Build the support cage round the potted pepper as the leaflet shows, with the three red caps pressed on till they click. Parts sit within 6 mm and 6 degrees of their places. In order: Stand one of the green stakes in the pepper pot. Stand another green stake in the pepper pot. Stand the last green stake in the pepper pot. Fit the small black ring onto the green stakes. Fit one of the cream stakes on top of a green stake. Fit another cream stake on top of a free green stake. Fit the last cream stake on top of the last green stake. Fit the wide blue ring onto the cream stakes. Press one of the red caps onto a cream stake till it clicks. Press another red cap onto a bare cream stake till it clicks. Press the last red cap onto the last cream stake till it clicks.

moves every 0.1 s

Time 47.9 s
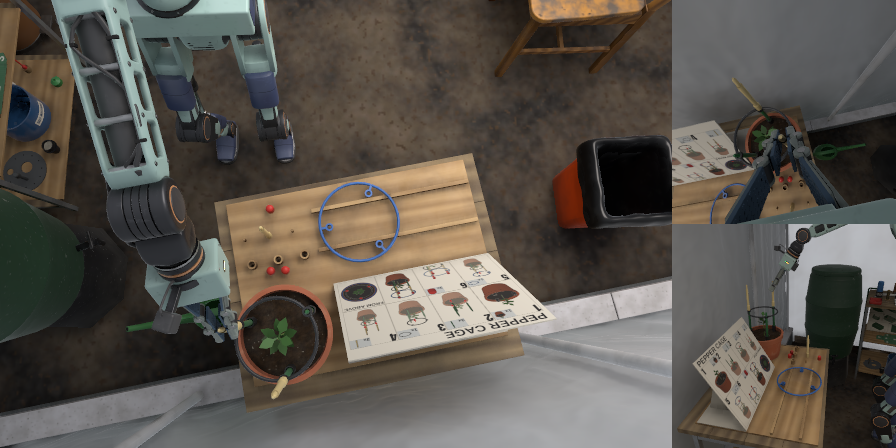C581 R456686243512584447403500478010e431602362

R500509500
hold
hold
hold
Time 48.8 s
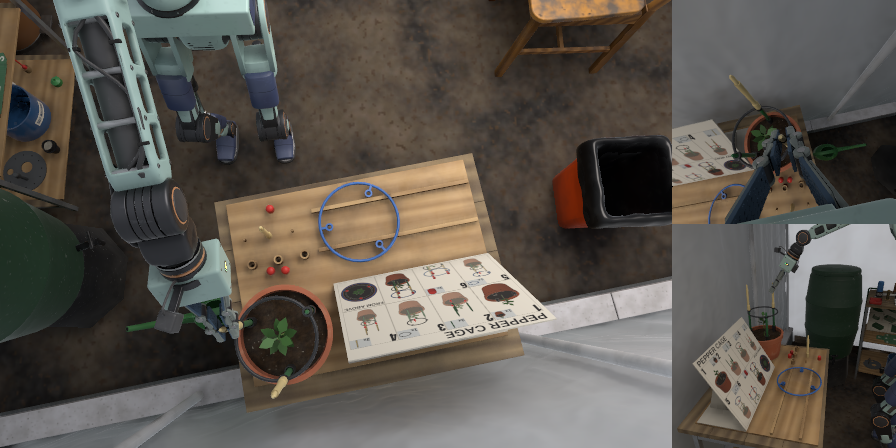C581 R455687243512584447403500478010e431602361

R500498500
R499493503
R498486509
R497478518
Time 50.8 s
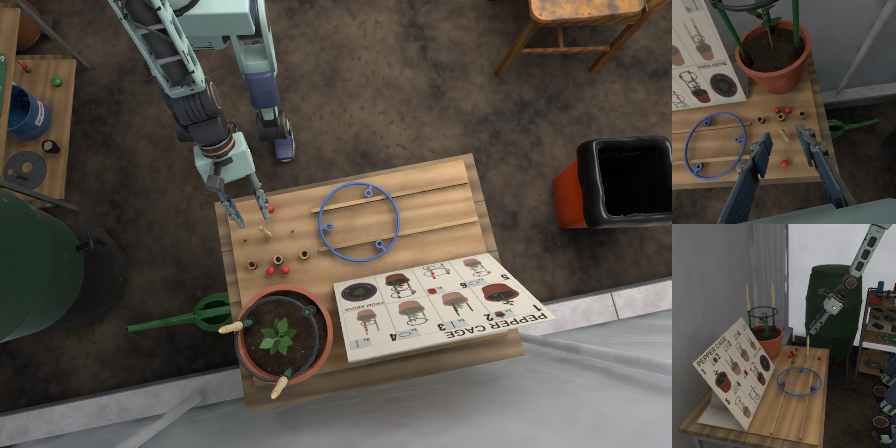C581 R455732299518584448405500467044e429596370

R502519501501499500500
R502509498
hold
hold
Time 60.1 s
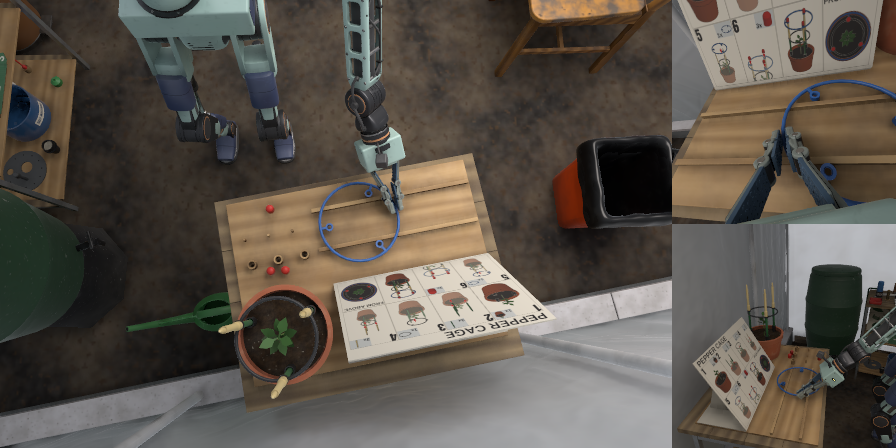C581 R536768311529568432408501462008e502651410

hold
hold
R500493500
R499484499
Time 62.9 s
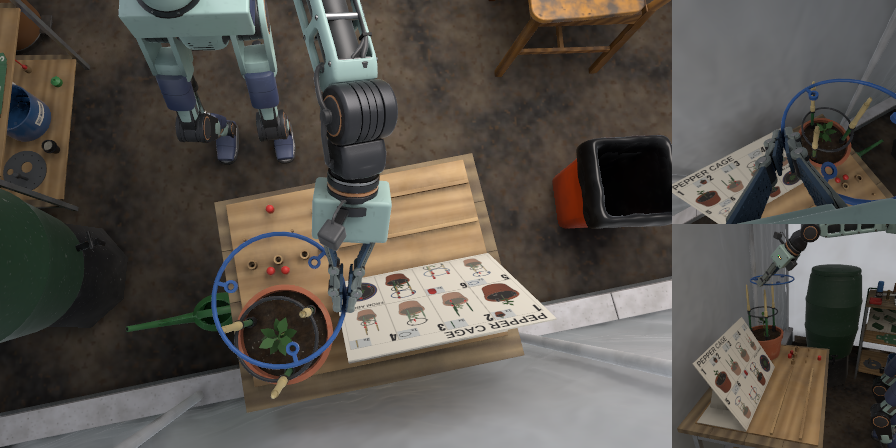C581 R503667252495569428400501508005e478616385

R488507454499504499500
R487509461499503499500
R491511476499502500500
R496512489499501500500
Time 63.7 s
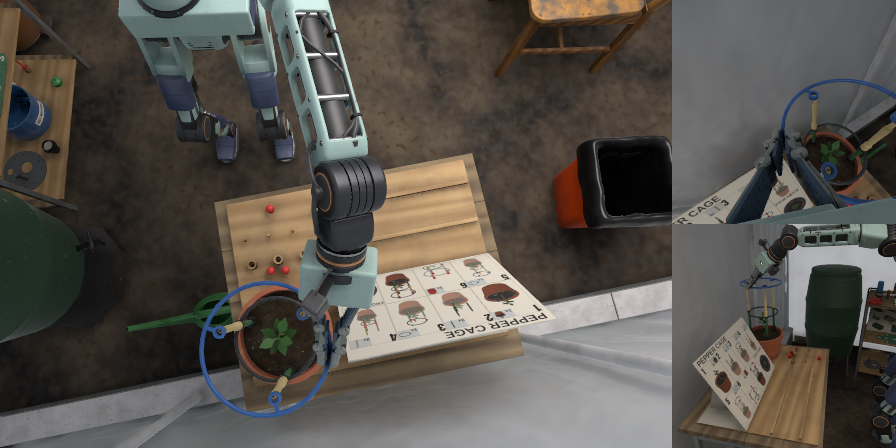C581 R498673234491568428401502514005e476627368

R498502499500501500500
R497506498500502500500e504507498
R498510498
R500513499
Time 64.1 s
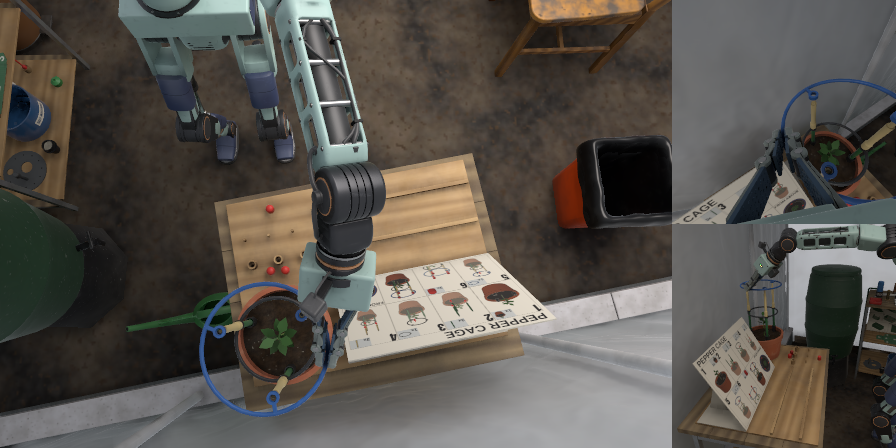C581 R497676234490568428401502516005e478629368

R500515500
R500514500
R500508500
hold
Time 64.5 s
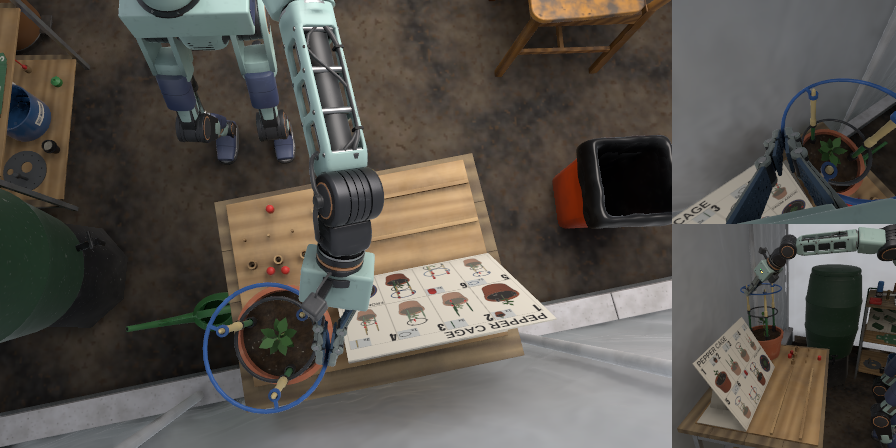C581 R497680234490568428401501516005e479630368

hold
hold
R500500500500500500518
R500498501
R501492502
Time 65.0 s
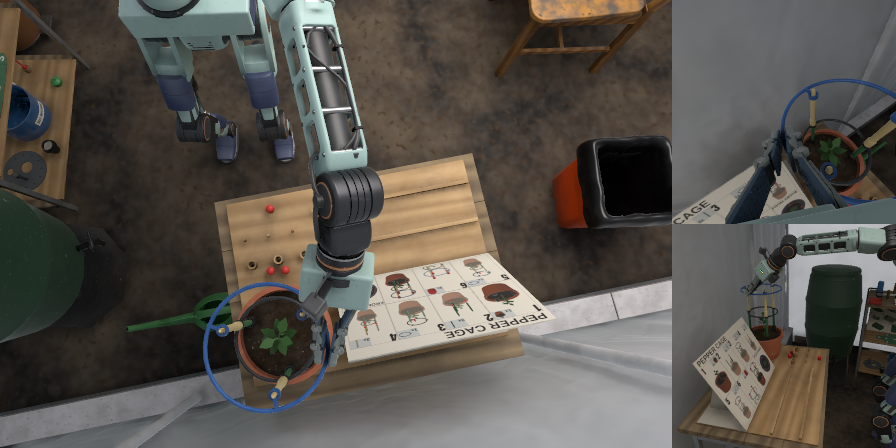C581 R497680234490568428401501516014e479630369

R501485506500500500511
R500477515500499500500
R499475526501498500503
R497483537501496500500
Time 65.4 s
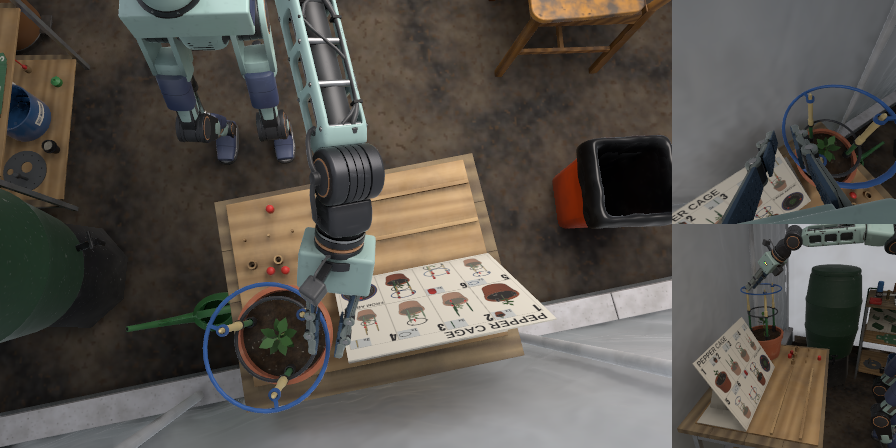C581 R497672240491569428401502514028e478623375

R495497545501495501503
R494508550501494501500
R493514550501494501503e492474545
R490521545502494501500e490478537
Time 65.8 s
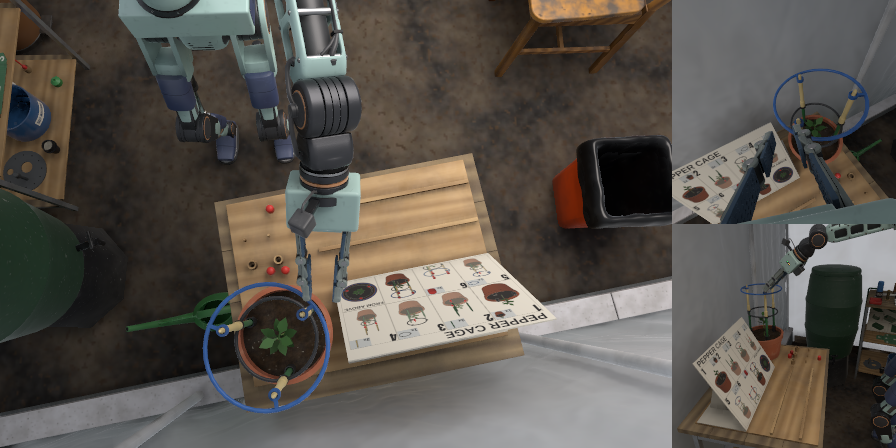C581 R494674261497569428400501504034e475609396

R487528540502494501504
R483535532502494500500
R482541525502493500500
R481545518502493501503
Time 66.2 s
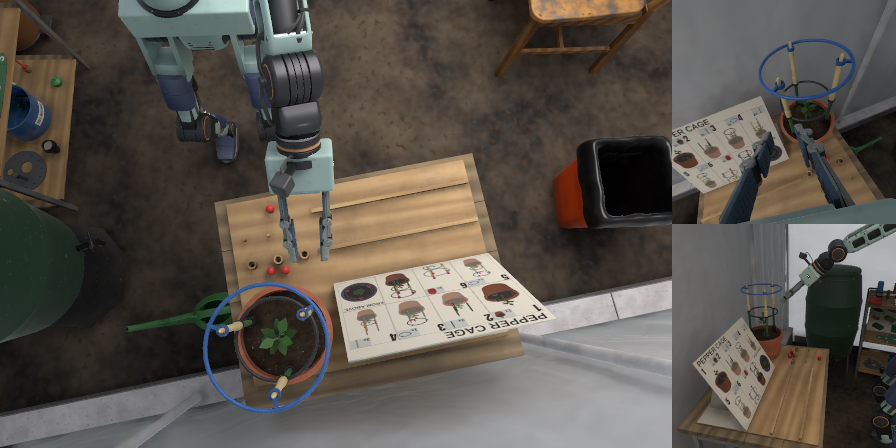C581 R489686275504570429400501496038e468600403

R480547515502494501505
R480546515502494500500
R479545517502494500500
R479543519502494500500
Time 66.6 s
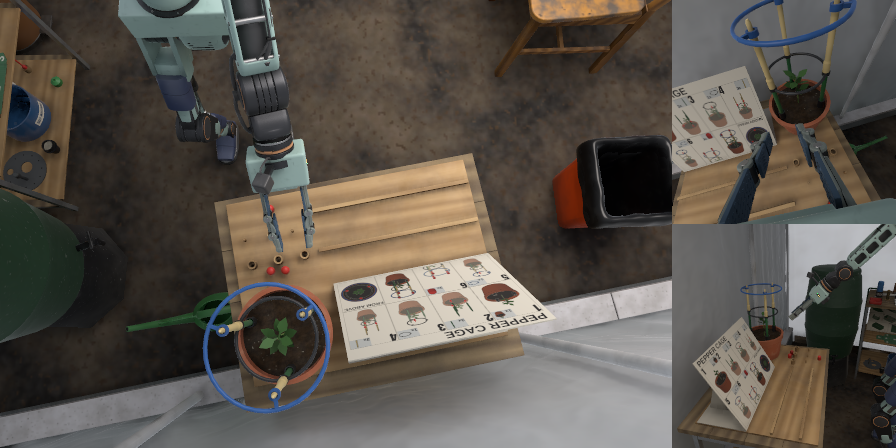C581 R480706283510571431401500486043e460597393

R481543522502494500500
R481543524502494500500
R482541526502493500500
R482541528502493500500
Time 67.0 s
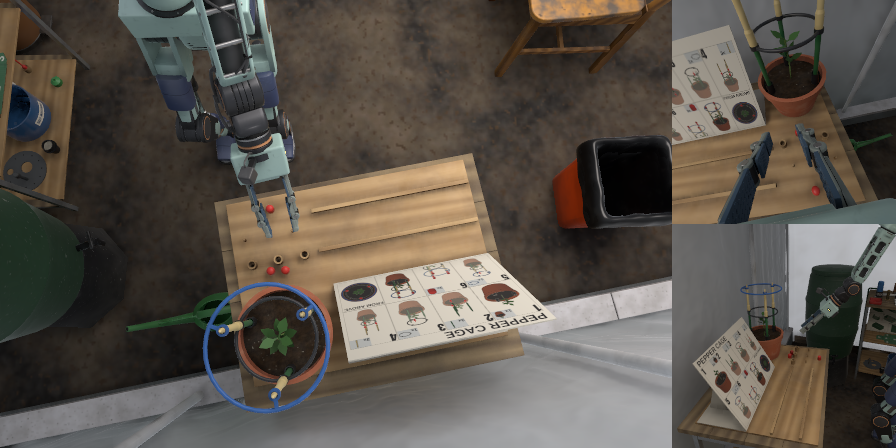C581 R472725292516572433403500477043e454599381

R481541527501494500500e504517474
R481541527501494500500e509522472
R482540527502494500500e510527470
R482539525502494500500
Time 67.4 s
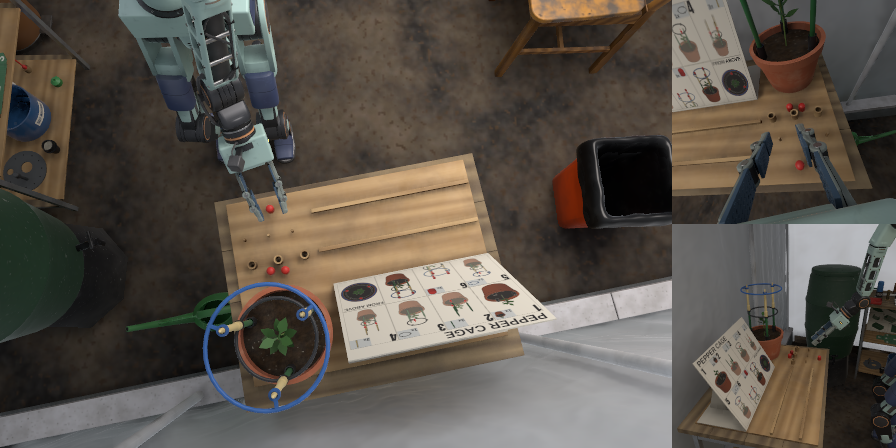C581 R463743305522573436405500467043e457608368

R485537522501495500500
R490529514501497500500
R496519505
R499509501
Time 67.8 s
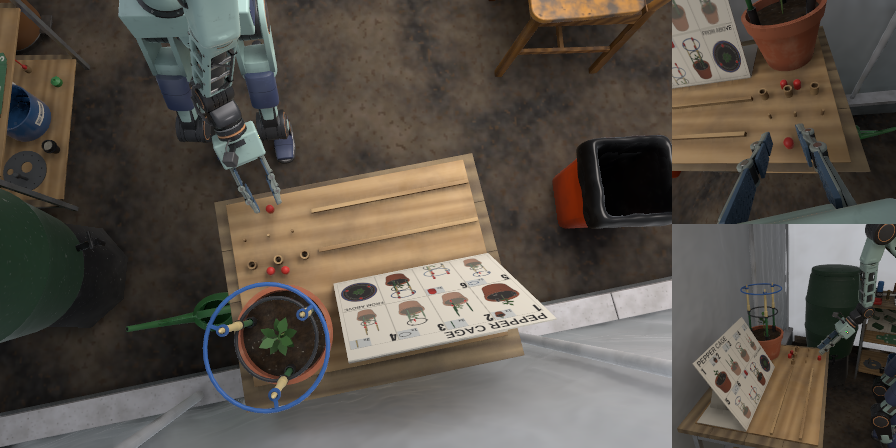C581 R458758312526574438408500462043e461621358

hold
hold
R501503497500499500496
R501508495500499500491
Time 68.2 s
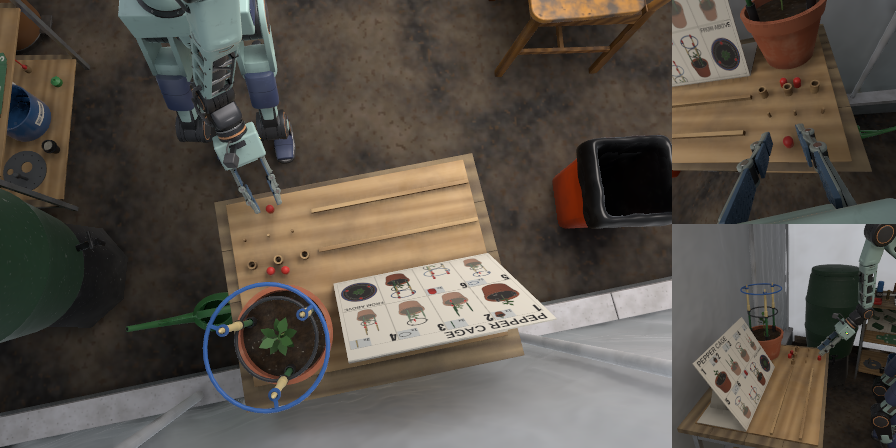C581 R458759312526574438408500461043e461622357

R501514494
R501518496
R501517497
R501512500
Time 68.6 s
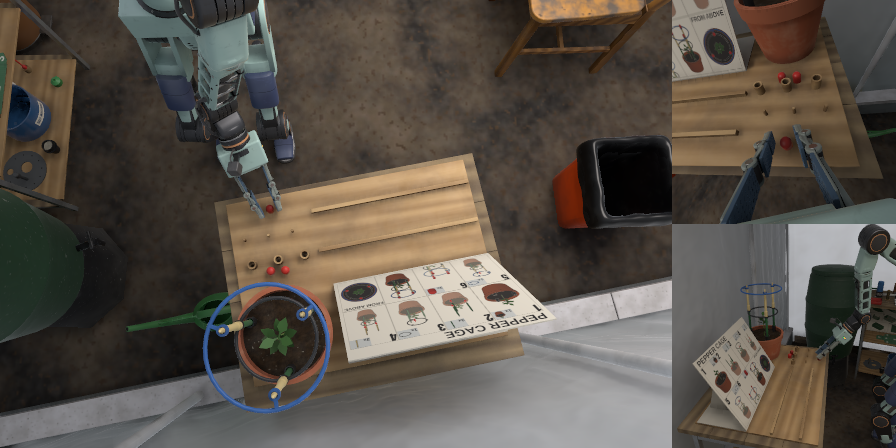C581 R458765310526574438408500461034e463629353

R501507500500500501500
R500504500500500501466
R500502500
R500502500
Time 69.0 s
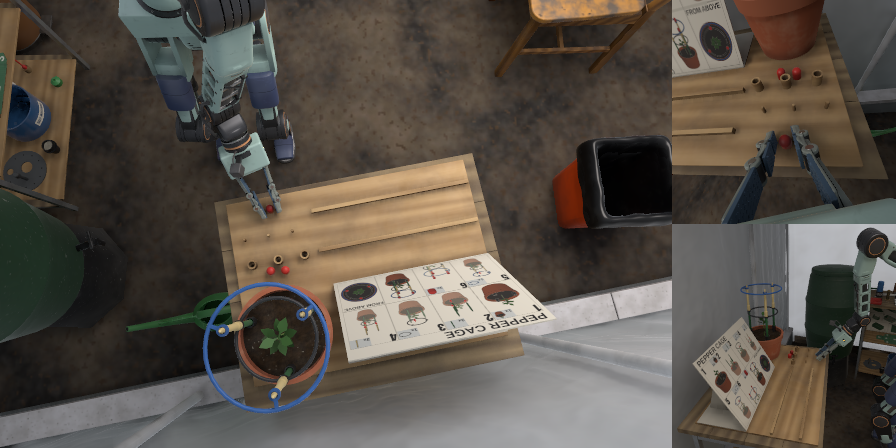C581 R459768310526574438408499461022e464631352

hold
hold
R500494500
R500484498e496482509
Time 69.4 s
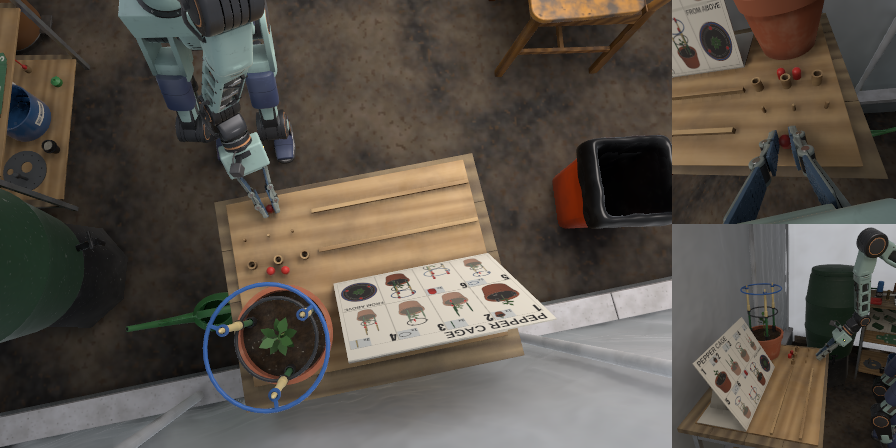C581 R459767310526574438408499461019e464630353

R501469493e489467517
R502458487500501500500e481455523
R503452482e475452527
R504450479500501500500e472453530
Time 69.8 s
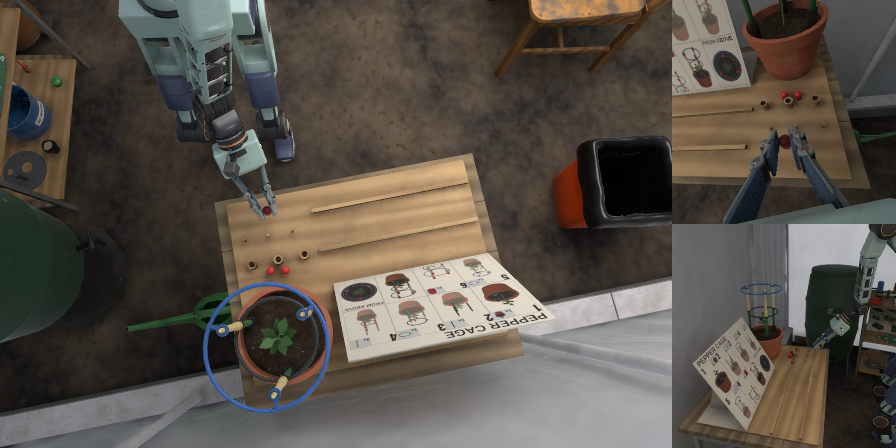C581 R460750305525575438408500462019e456613362

R503449477e471459531
R503449477500501500500
R504450478
R504451479500501500500
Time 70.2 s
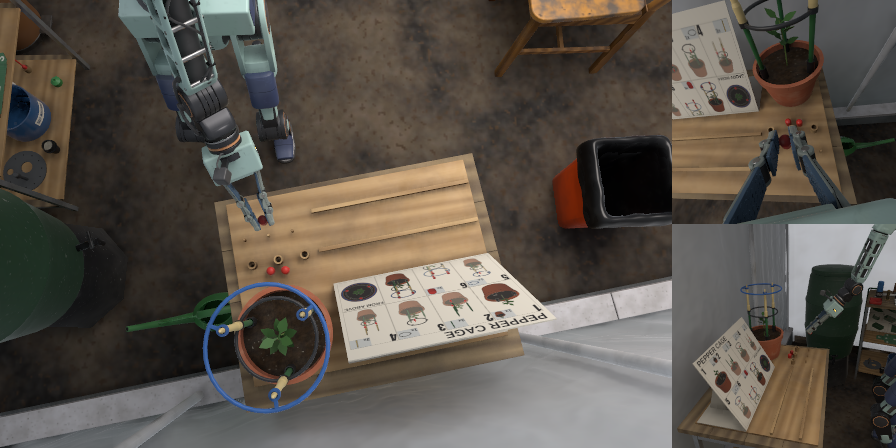C581 R461728295525575438407500463019e443596376

R504450478499502500500
R504450478
R504452479500501499500
R503453478500501499500
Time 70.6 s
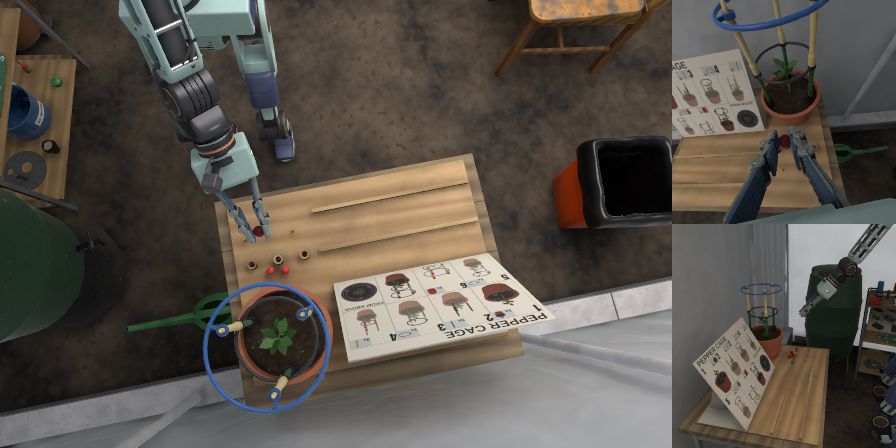C581 R463706286524575438406500465019e430589385

R503452478500501500500
R504452479500501500500
R504451478
R505452476499501499500e492499502
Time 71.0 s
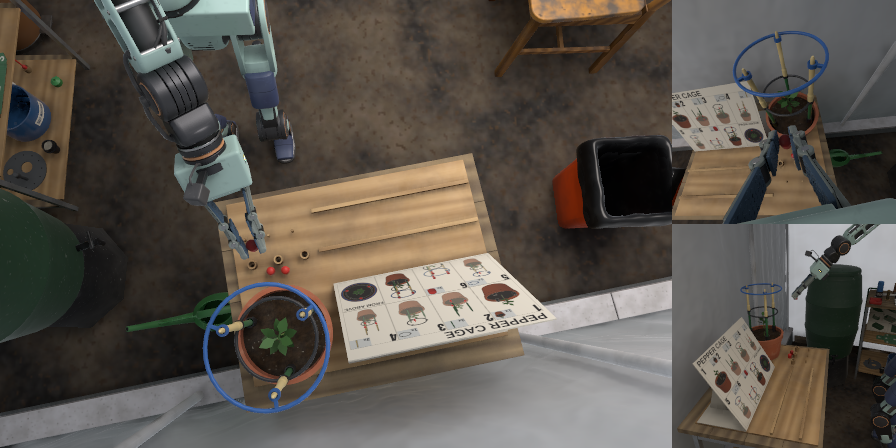C581 R464688278522575438406500466019e418586388

R507457470
R510463465500501500500
R510472457
R511481452499501499500
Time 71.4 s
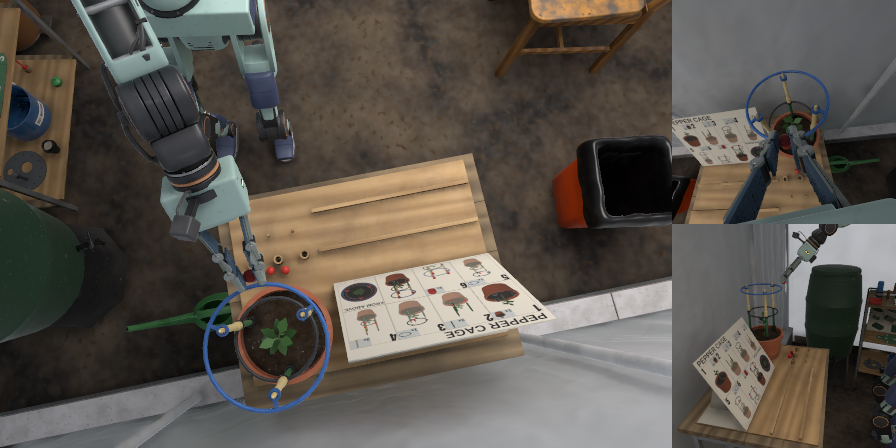C581 R468669264522575438405500467019e418589380

R512489448498502499500
R513493447
R512497446499501500500
R510499446499501500500
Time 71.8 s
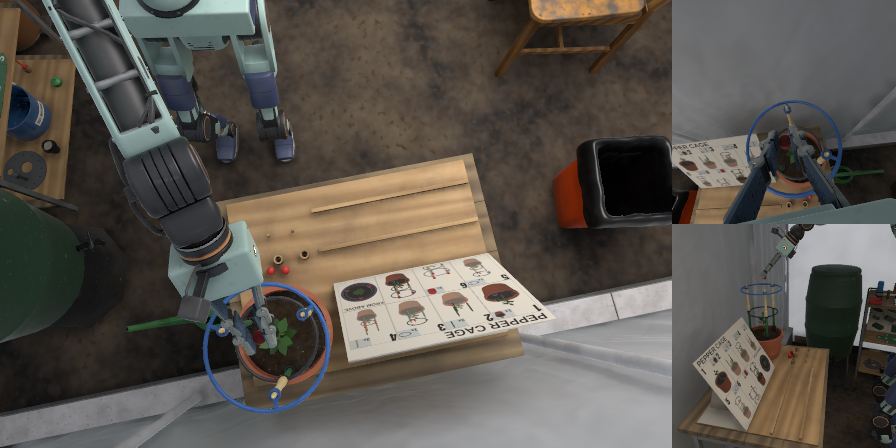C581 R473665238521575438405501469019e423601361

R509503449
R507506455498501499500
R504509470
R502512485498501500500
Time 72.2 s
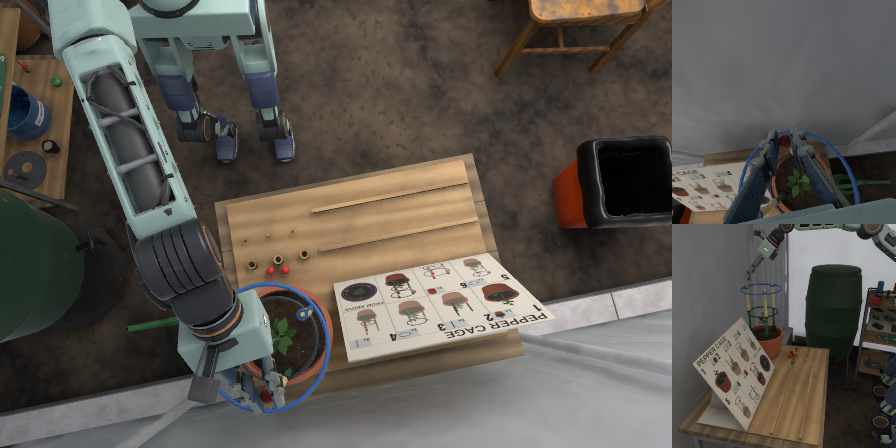C581 R476667221521575437405501470019e429618345

R501508495
hold
hold
hold
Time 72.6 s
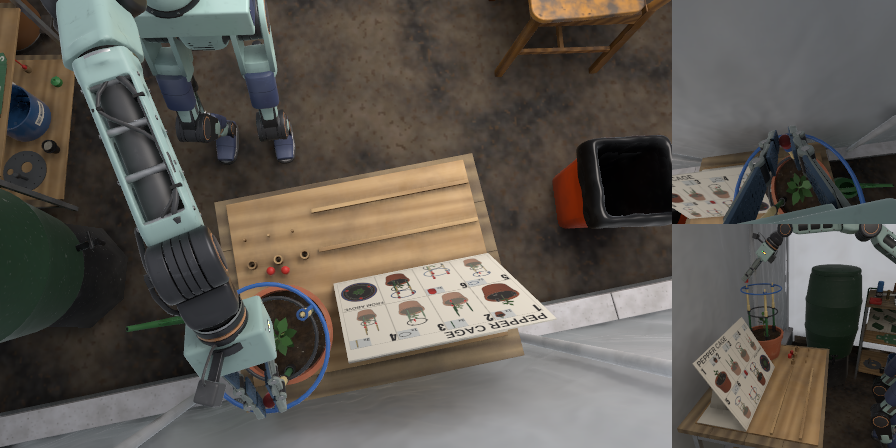C581 R476670218520574436404500471019e429619344

hold
R501503500501500500500
R501507500
R501510500501500500500
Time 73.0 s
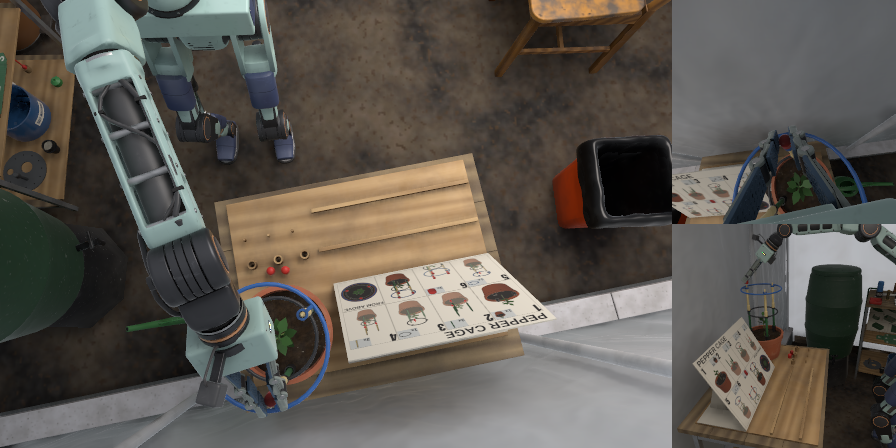C581 R477672218520575437404501471019e430620344

R500510500
R500512500
R500514500501500501500
R500515500502500501500
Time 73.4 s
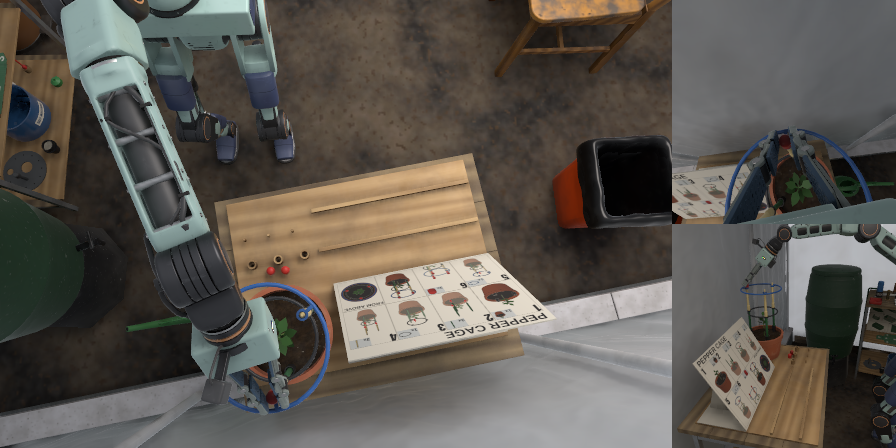C581 R477675218520575437404501471019e430621343

R501519500503500501500
R501523500504500501500
R501527500
R500527500
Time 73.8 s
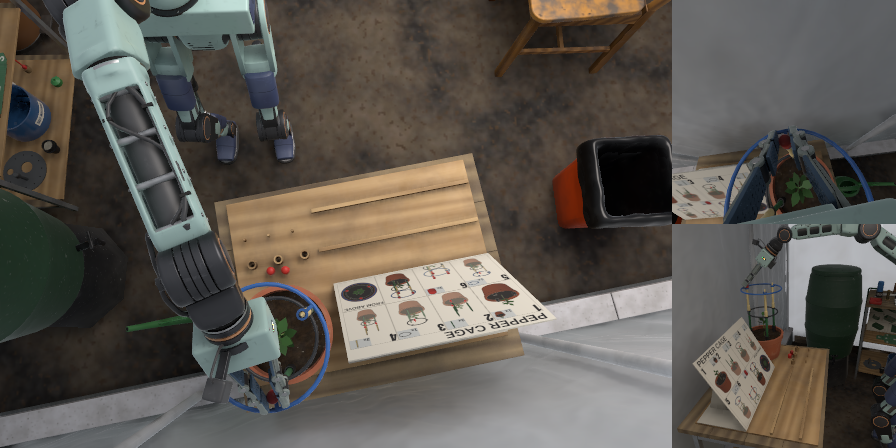C581 R477676218520575437404501471019e430622342

hold
hold
hold
R501518500504500501500
R501511500503500501500
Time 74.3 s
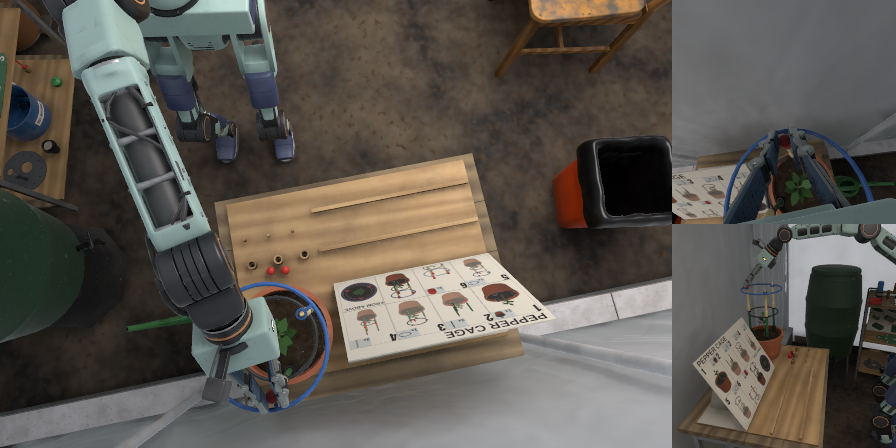C581 R477676218520575437404500471019e430622343

R501504500501500500500
R501498500
R500496500
hold
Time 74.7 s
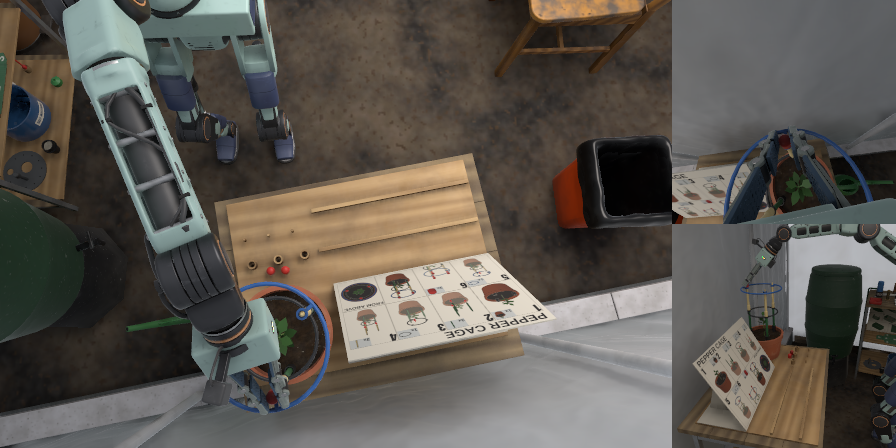C581 R477676218520576438404501471019e430621343

R500498500499500500500
hold
hold
hold
R500501500
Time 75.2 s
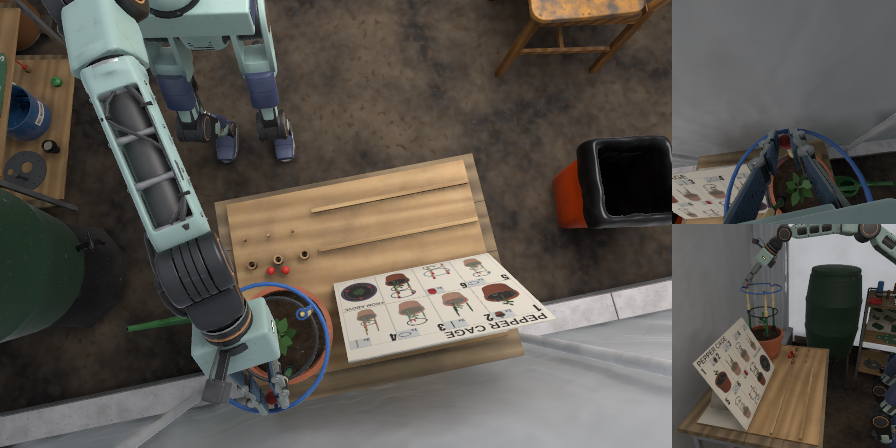C581 R477675218520575437404500471019e430621343

R500503500
hold
hold
hold
R500499500500500500517
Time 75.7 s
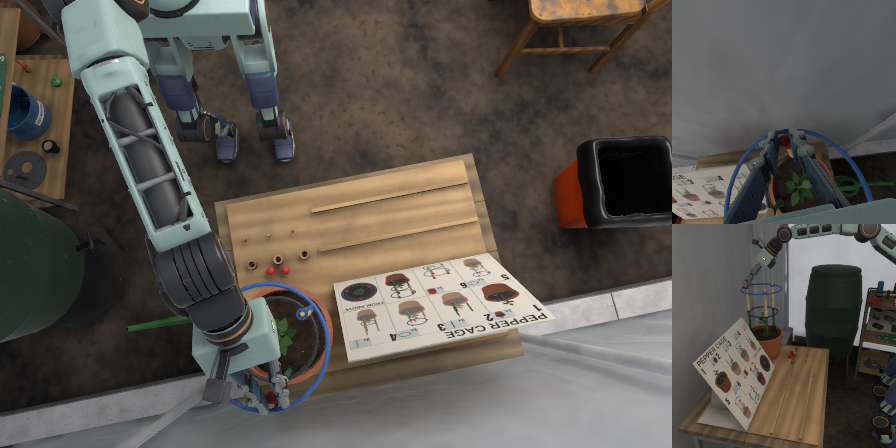C581 R477676218520575437404500471019e430621343

R500497501
R500492503
R498486506500499500511
R493481517501498500500
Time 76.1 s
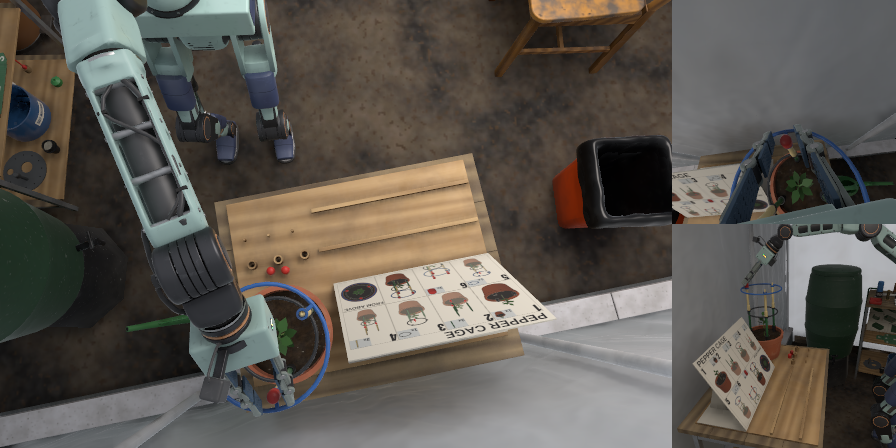C581 R477672219520575437405500470036e429619345

R487479529501496500500
R483482541501494500500
R481490547501493501503
R482500549501493501500
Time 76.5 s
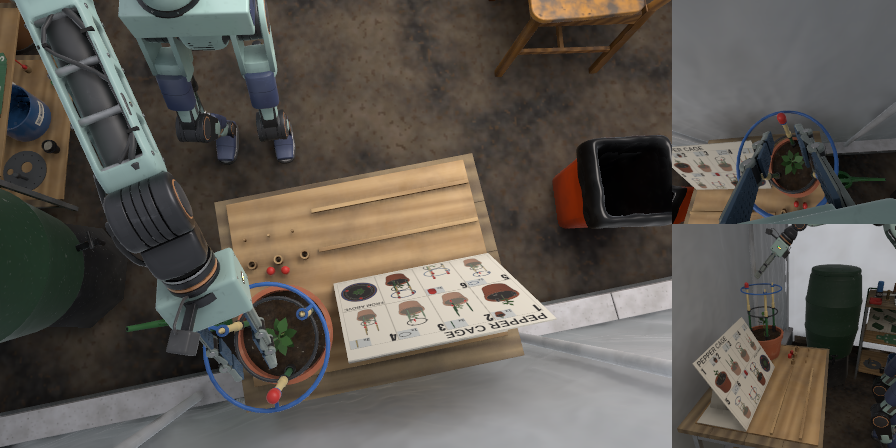C581 R470665236524575439407500463040e419602359

R483508550502492501500
R484515549502492501500
R485519548502492500500e477483531
R487523547502492500500e478487528
